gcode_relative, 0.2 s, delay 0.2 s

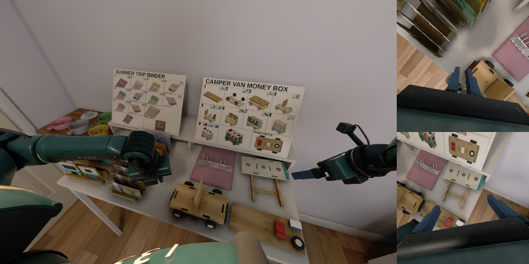R 474 -236 201, 40 31 -86, 61 -79 -1, 110. L 341 238 140, 21 11 -97, 48 -88 0, 16. Base. Head 16 39. Camera 112 24 572, 75 22 -62, 28 -96 0

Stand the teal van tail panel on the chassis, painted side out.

T2 G91 G1 X-1.3 Y37.7 Z-1.6 A-0.7 B1.2 C8.4 S16.0
